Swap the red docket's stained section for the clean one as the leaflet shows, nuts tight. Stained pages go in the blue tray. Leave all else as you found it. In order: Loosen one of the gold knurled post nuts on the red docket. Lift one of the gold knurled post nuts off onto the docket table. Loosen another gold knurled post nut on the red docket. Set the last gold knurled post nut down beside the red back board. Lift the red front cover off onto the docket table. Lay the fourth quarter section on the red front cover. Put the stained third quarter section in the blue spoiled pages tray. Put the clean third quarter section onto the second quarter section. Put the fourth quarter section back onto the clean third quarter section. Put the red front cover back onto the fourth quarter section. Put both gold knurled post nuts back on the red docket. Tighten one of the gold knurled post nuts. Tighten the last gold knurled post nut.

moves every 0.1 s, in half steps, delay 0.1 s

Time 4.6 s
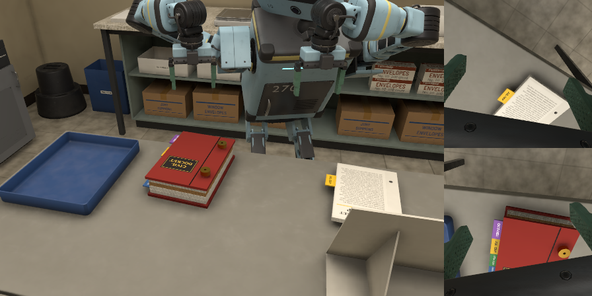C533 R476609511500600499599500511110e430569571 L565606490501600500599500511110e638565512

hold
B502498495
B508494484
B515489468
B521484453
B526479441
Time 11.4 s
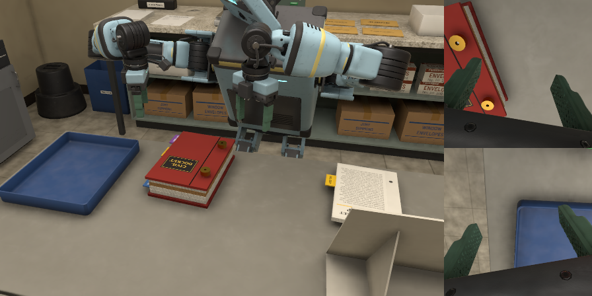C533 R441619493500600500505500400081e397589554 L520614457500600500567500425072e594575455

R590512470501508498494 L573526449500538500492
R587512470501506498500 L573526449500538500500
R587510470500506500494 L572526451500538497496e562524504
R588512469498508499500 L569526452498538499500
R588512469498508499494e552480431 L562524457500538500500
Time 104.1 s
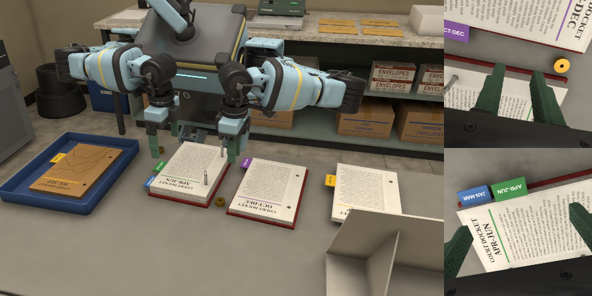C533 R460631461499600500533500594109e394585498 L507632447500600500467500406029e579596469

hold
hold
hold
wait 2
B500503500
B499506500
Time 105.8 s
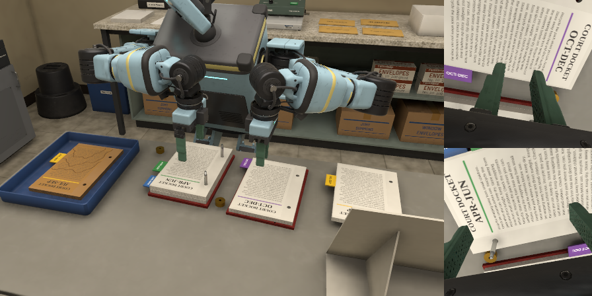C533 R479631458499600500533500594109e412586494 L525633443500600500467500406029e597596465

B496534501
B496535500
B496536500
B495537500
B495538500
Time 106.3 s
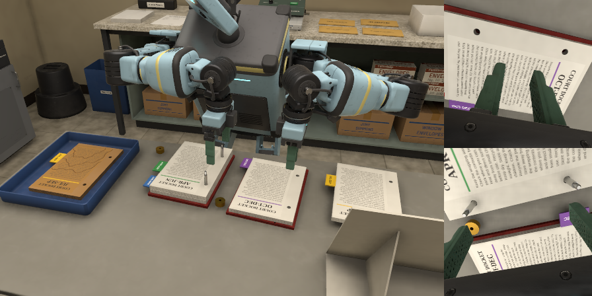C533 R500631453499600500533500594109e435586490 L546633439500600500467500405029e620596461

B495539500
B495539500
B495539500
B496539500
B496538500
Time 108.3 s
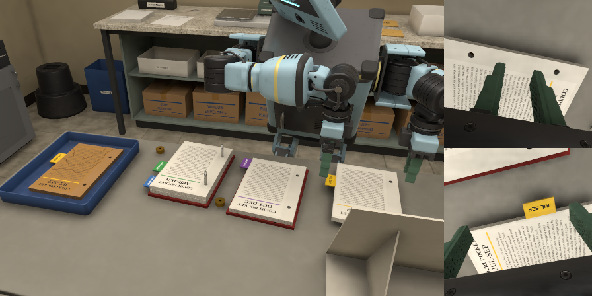C533 R566631441499600500533500595109e499586477 L612633426500600500467500405029e684596449

B499503500
hold
hold
hold
hold
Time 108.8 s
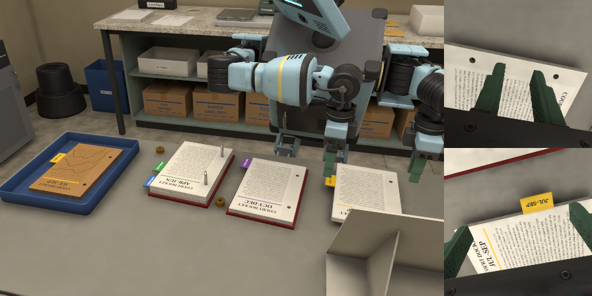C533 R567631441499600500533500595109e500586477 L613633426500600500467500405029e685596449

R503506500 L502506501
R504514501 L504514501
R507522500500498500500 L509522502500498500500
R509528502 L510528503
R509524502500498500500 L508524503500498500500
R506518502 L506516502
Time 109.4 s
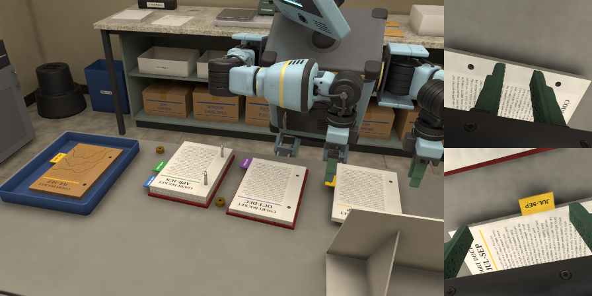C533 R569636441499600500532500595109e501588476 L615637427500600500468500405029e687598450

L504508501
hold
R500500500
hold
hold
R500508500 L500508500
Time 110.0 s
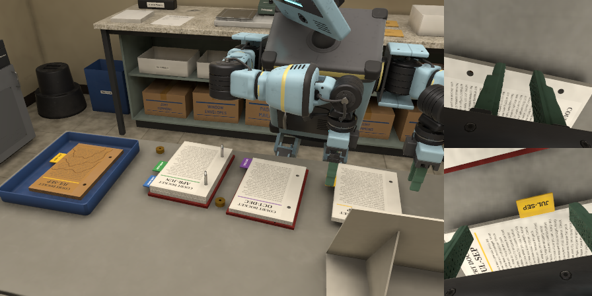C533 R569638441499600500531500595109e501590476 L616639427500600500469500405029e688599451

R500516500 L500518500
R500528500 L500530500
R499538502 L499538502
R499542502 L498540499
R500538500 L498536499
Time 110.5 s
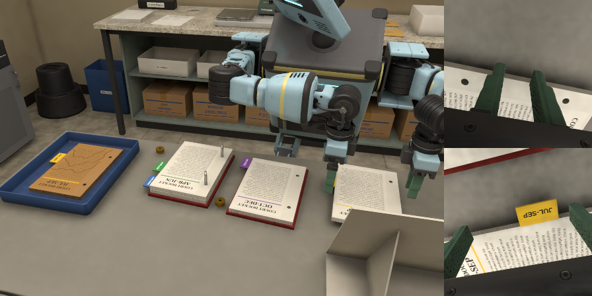C533 R569645441499600500531500595109e501593476 L616646427500600500469500405029e689602451

R504528498e504510498 L494528501
R510518497e512502497 L492520504
R514510495 L486510505
R515504496 L485504506
R512502497 L488502503
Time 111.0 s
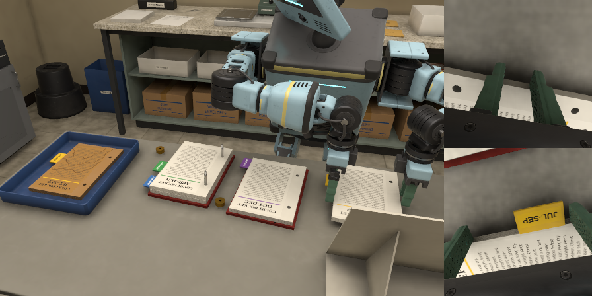C533 R571651440499600500531500595109e503596475 L614652428500600500469500405029e688604450

R514502495 L486502505
R515502496
hold
hold
R515488496 L485488504
R515472496 L485472504
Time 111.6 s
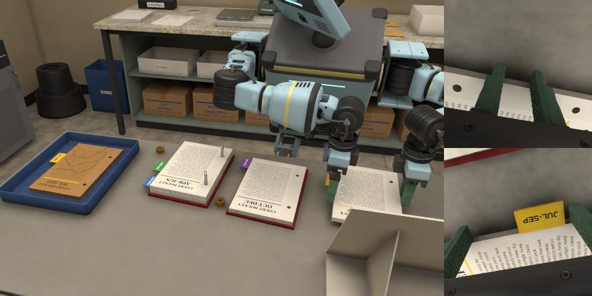C533 R571651440497600501531500595109e504596475 L614652428502600499469500405029e687604449

R515446496 L486448505e491474496
R514428498 L484430508e489466494
R504424501 L474424508e483466490
R490432503 L460432510
R467452508 L435452514
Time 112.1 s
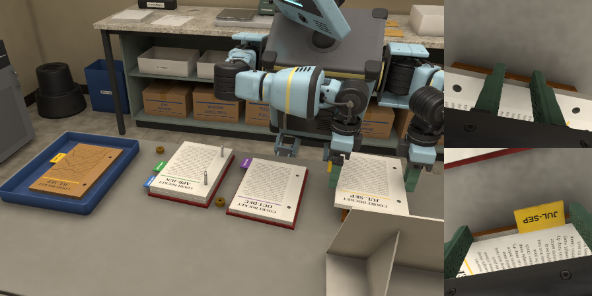C533 R570638440496600501531500595109e504589476 L613639428503600499469500405029e685598448

R443474512e437488518 L413474520
R426486515e418494526 L396486522
R420492517e414500531 L386492525
R416494519 L385496527
R416496519 L385498527
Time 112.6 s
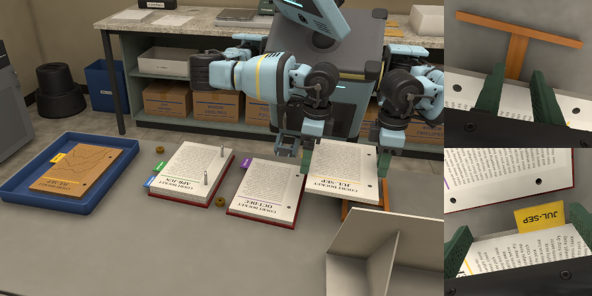C533 R551631444496600501531500595109e486586482 L593632432503600499469500405029e667593440

R416496519 L384496525e397486481
R416496519 L385496524e398486486
R417496518 L384496525e399492492
R417498518 L385498527e398492499
R417496518 L385496527
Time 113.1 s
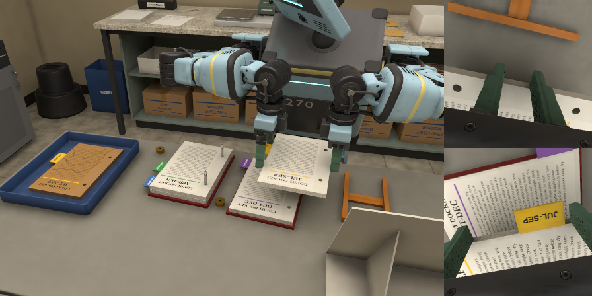C533 R524631450497600501531500595109e464588495 L566632438503600499469500405029e641591435

R417496521 L385496527
R421496519e450506560 L389494525
R428498516499500494500e458506556 L396496522
R450498510e472504541 L418496519
R472498507 L442498514
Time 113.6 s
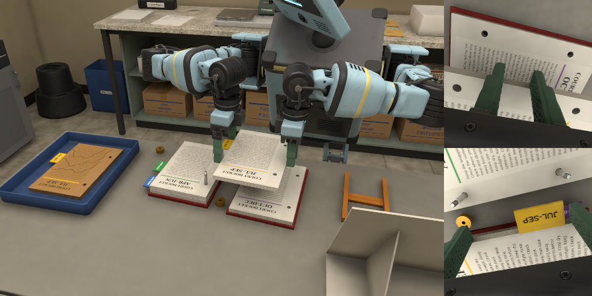C533 R496631456497600501532500595109e448592514 L539632444503600499468500405029e612589440

R496496502 L463496510
hold
hold
hold
B500498500
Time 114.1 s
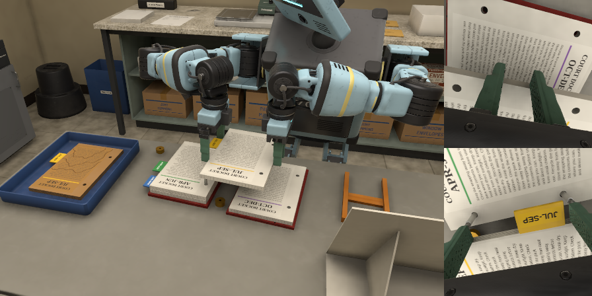C533 R492631457497600501532500595109e447592516 L535633444503600499468500405029e610589441

B500494499
B500489499
B500483498
B500477497
B500473497
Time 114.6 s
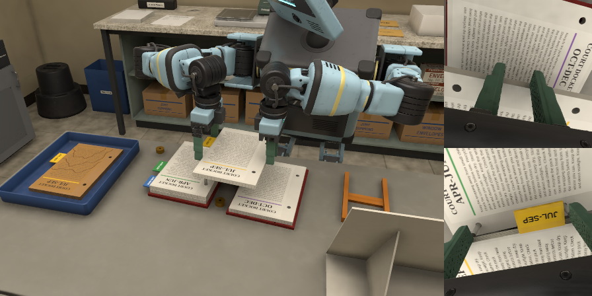C533 R486631459496600501533500595109e443592518 L529633446503600499468500405029e605589442

B500470497
B500467496
B499465496
B499465496
B500466496
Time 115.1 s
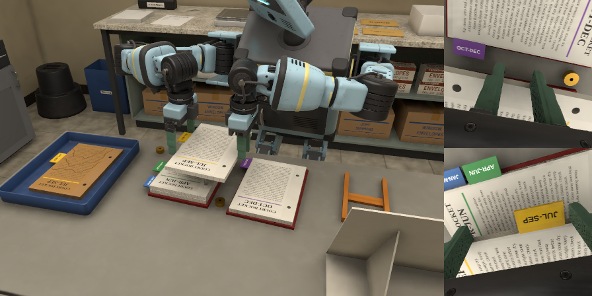C533 R468631466497600501534500594109e426592525 L510633453503600499466500406029e587589447

B500467496
B500469496
R517496498 L485494506 B500473497
B500478497
B500483498
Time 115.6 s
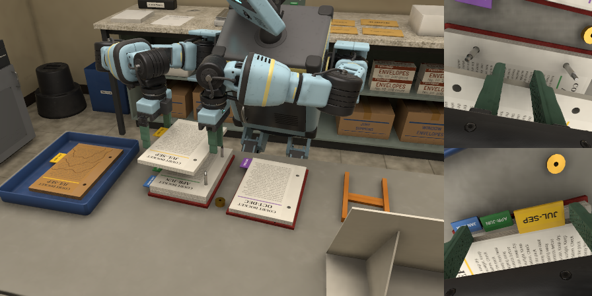C533 R450631473497600501535500594109e409592533 L493633459503600499465500406029e569589453

B500488499
B500494500
hold
hold
hold
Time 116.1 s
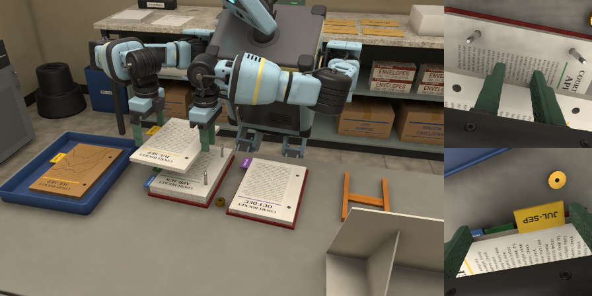C533 R446631475497600501535500593109e403592535 L489632461503600499465500406029e563589455

hold
hold
hold
hold
R519496494 L488494506
R524494491 L492492504
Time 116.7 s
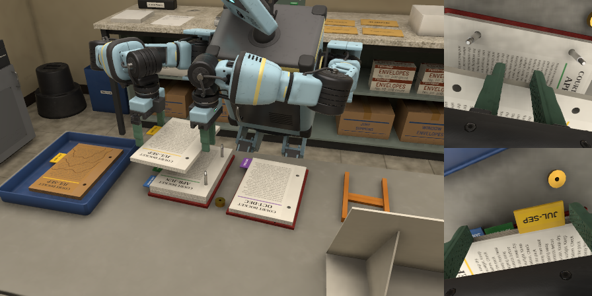C533 R446631475497600501535500593109e404592535 L489632461503600499465500406029e563589455

R532496484498494493500 L503492500501496506500
R538498479 L510496497501494506500
R537500480499494494500 L508498496502494507500
R533500482498494496500 L504500498502494507500
R527500490
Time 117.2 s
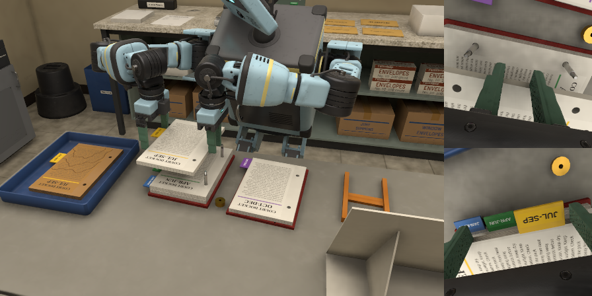C533 R451631471497600502532500595109e406591531 L493632458503600499468500405029e568589453

hold
R517498498498498493500
hold
L488496506
R524498495 L492498504
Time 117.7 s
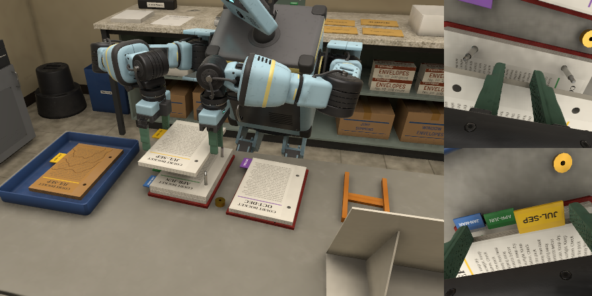C533 R451631471497600501532500595109e407592530 L494633458503600499468500405029e569590452

R529500494 L498500503
R536506492 L506504502
R542510491 L510508500
R537514490 L506512502
R530518493 L498516503
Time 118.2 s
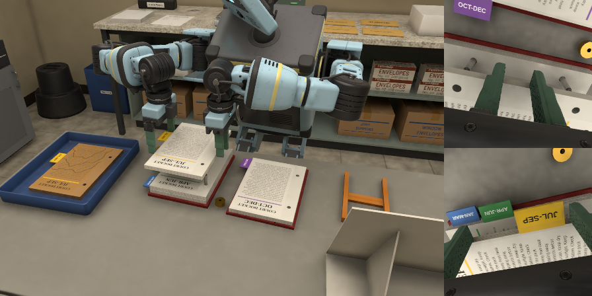C533 R456634469497600501531500595109e409593526 L499635457503600499469500405029e574592451

R522520497498498493500 L491518506501498506500
R517520498 L487518508
R517514498 L485514506
R517508498 L486508505
hold
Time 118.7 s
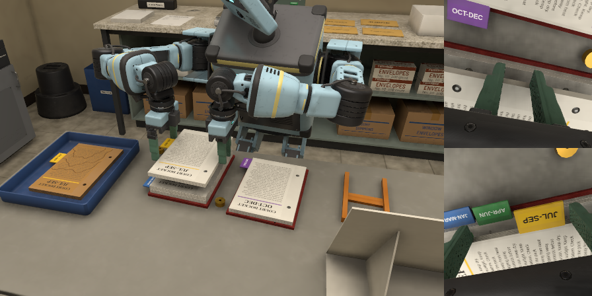C533 R457639469497600501531500595109e408595526 L500640457503600499469500405029e575595450

hold
R517498498
hold
L485498506
R517506498 L485504506
R517514498 L485512506
R517522498e502504497 L485522506
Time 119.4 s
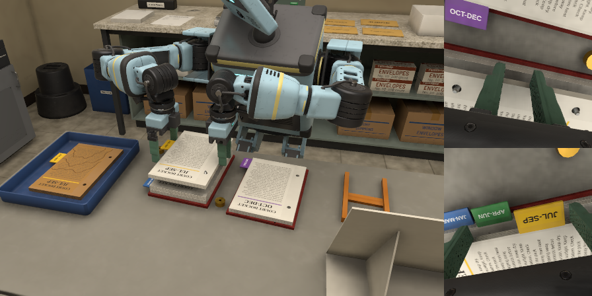C533 R457641469497600501531500595109e408596526 L500642457503600499469500405029e575596450

R517526498 L485526506
R517522498 L485520504
R516514499 L486512505
R506504502 L496502502
R496498505 L506498499
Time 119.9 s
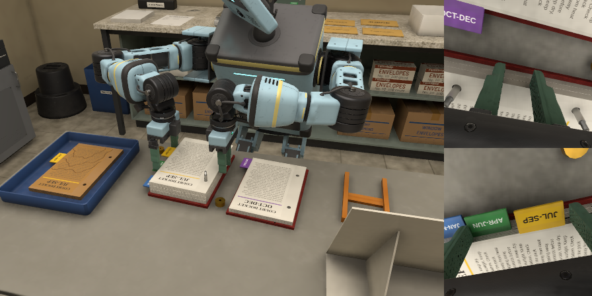C533 R457646469498600501531500595109e408598527 L500647457502600499469500405029e576598449

R495496504 L507498498
hold
L501500498
hold
hold
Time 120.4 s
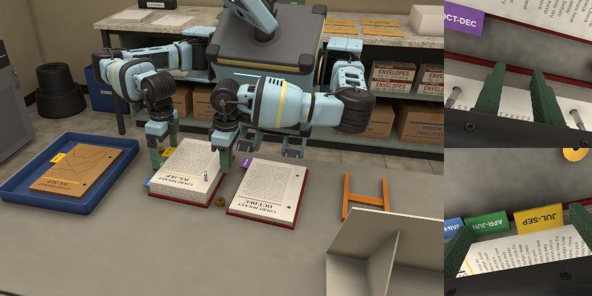C533 R456646470499600500530500595109e407598528 L501647457500600500469500405029e577599449

hold
hold
L498498499
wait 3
R498486499 L500486500
R500470500 L502468501e502478501
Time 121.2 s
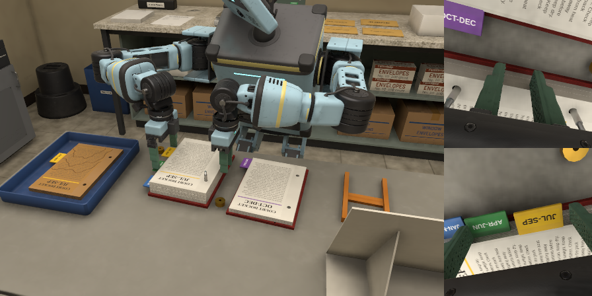C533 R456646470500600500530500595109e407598528 L501647457500600500470500405029e577599449

R506450499 L506450499e506466502
R514440495500500500493 L514440495
R534446485 L534448488
R553468480502502501491 L556466479500502500500
R570484470 L574484471
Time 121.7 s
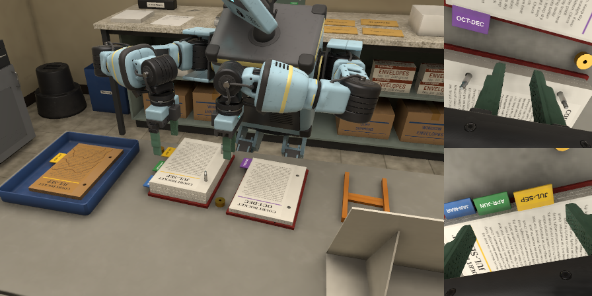C533 R460633468500600500530500595102e410592525 L504634455500600499469499405029e580591449

R582494467499502502495e554484445 L585496466
R585500466e558486446 L590500467e588504496
R585500466500500500495e562490447 L590500467500502500500e587502500
R587502467e570492447 L588500466e585502506
R587502467500502500496e570494453 L588502466501502498500
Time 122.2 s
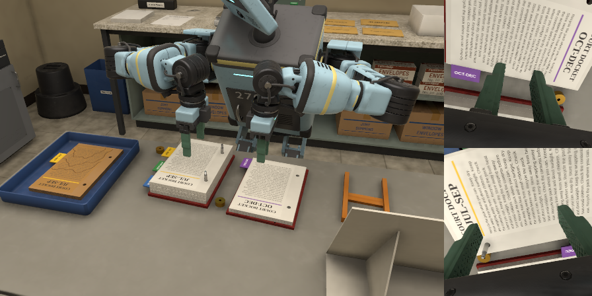C533 R481631459499600500532500595086e425589510 L527632446500600499468499405029e603592448

R584502465e571494458 L587502467
R578508469 L580506470
R562522477498502499500 L564522475
R542536484 L545536484500502500500
R520538490 L522538491
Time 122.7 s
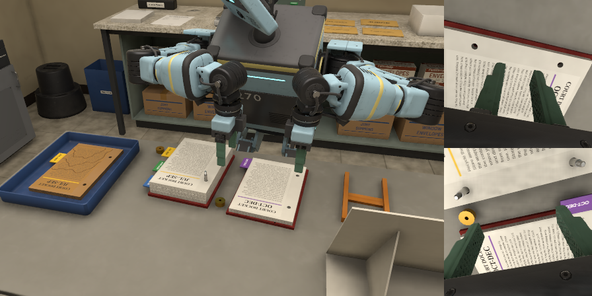C533 R504635450499600501533500594082e445590497 L550636437500600500467500406029e625597453

R507532498 L507532498
R500518500 L502518501
L500504500
hold
hold
hold
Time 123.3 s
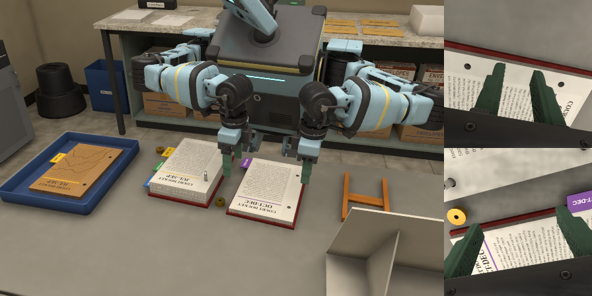C533 R505640450499600500533500594082e445592497 L552641436500600500466500406029e626599453

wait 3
R500506500 L503508500
R504516501 L507518500
R510530500 L512530501
R513538500500498500500 L513538500500498500500
R510542500 L510540500
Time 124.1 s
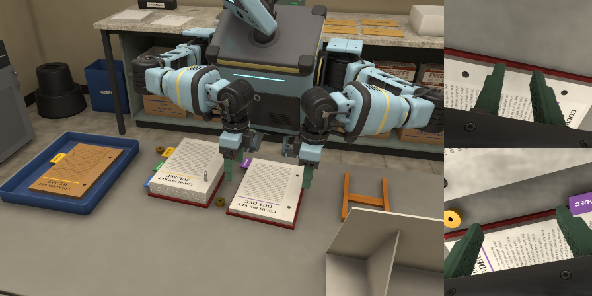C533 R507646450499600500533500594082e446596496 L554647436500600500467500406029e629602454

R506538499 L506538502
R506528499e504506498 L499530502
R510518497e507504498 L493520502
R514510495e514502495 L486510505
R515506494e518502493 L484504505
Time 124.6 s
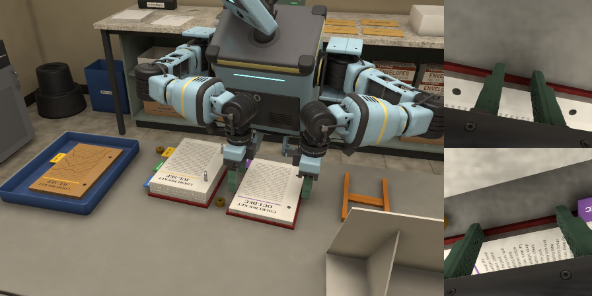C533 R509653449499600500533500594082e448598495 L553654437500600500467500406029e628605454

R514502495 L488500503
R514502495 L486500505
R515502496
hold
hold
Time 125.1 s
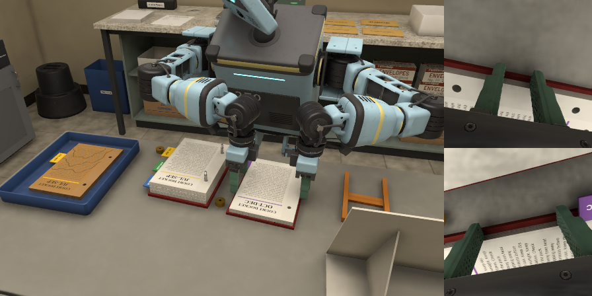C533 R510653449497600501532500595082e450598495 L553654437502600499467500405029e627605453

R515488496 L486488505502500504500
R515470496 L486470505
R515442496 L485444506e494468498
R514424498 L484424508
R506418502 L476418509
R495426504 L465426514
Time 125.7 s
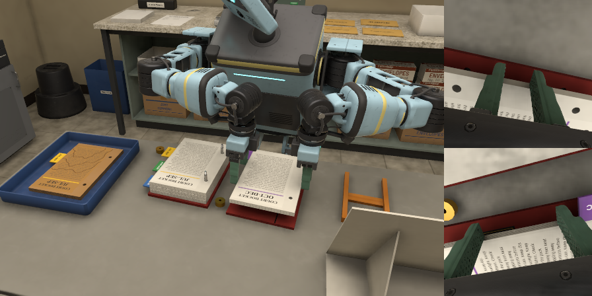C533 R509643449497600501532500595082e450593495 L552644437503600499468500405029e626599453

R469446512 L439446522
R444468521e440486527 L414468531
R425484527e421492539 L395486537e415484477
R417494531499500494500e416502545 L387494541501500506500e407488481
R413498533e417508551 L383498543e398486486
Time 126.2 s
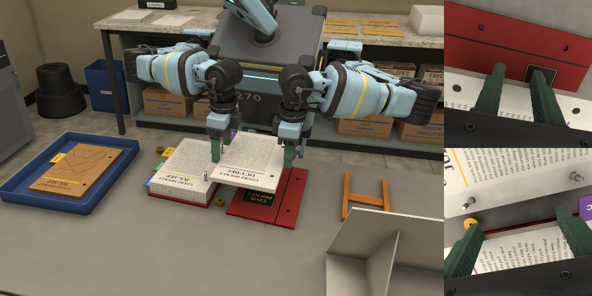C533 R495631454497600501532500595082e438588501 L538633442503600499468500405029e612593449

R415500534e422510554 L383498543
R415498534e424508561 L382498541
R415498534499500494500 L383498543
R417498531 L387498541501498508500
R427498528 L394498538
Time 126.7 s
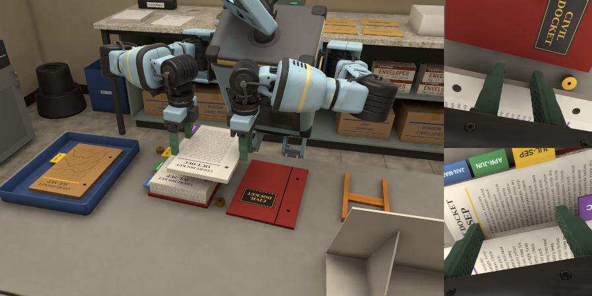C533 R468632463497600501531500595082e416590517 L511633452504600499468500405029e585591448

R447498520 L416498529
R472498514 L440498523
R495496506 L464498515
R510496500
hold
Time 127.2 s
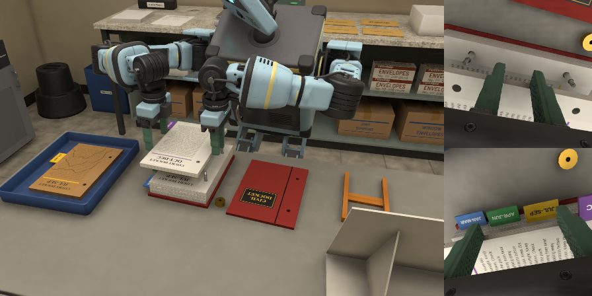C533 R452632469497600501531500595082e407592528 L495633458503600499469500405029e570591452

hold
R522498494 L489496504
R528500493 L498498503
R536504492 L504502501e515498496
R539508492 L507508500
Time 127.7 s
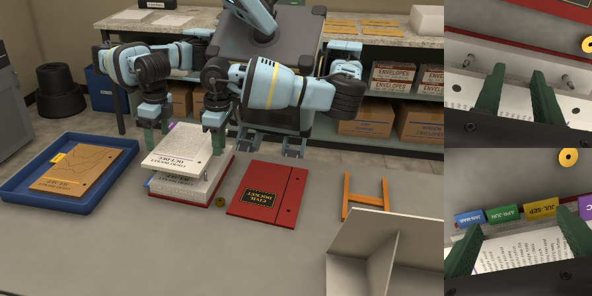C533 R453633468497600501531500595082e408592528 L496634458503600499469500405029e571591452

R533512492 L503512502501498506500
R526518495498498493500 L494516505
R521520496 L488516506
R517518498 L485518506
R517512498 L485514506
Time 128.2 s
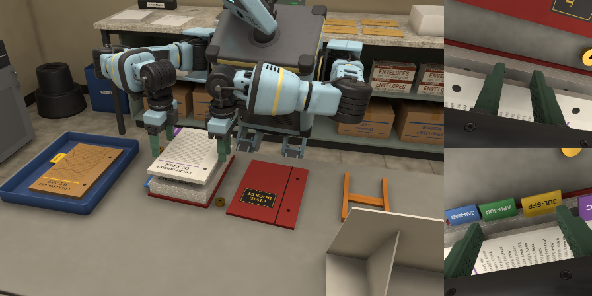C533 R456637467497600501531500595082e409594525 L500639457503600499469500405029e574593450

R518508499e502500497 L486506505
R520504497e501498498 L486502505
Re502500497
L485496506
R517496498
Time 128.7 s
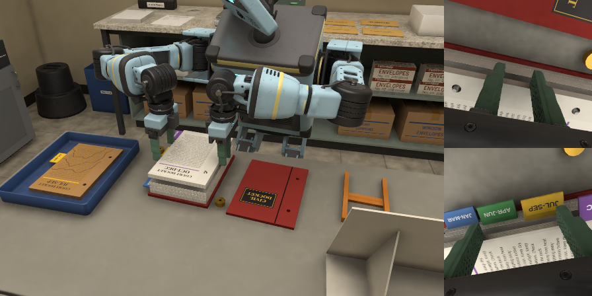C533 R456639467497600501531500595082e409595525 L500641457503600499469500405029e575595450

hold
R517502498 L485500506
R517508498 L485506506
R517512498 L485512506
R517514498 L485514506
R516512499 L485510506
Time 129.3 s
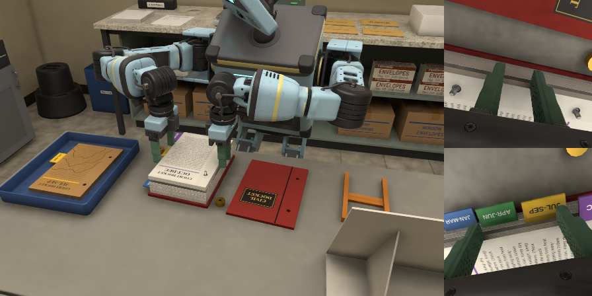C533 R456642467497600501531500595082e409596526 L500643457503600499469500405029e575596450

R516506499 L486504505
R506502502 L496498502
R496500505 L506498499
R495498504 L507498498
hold
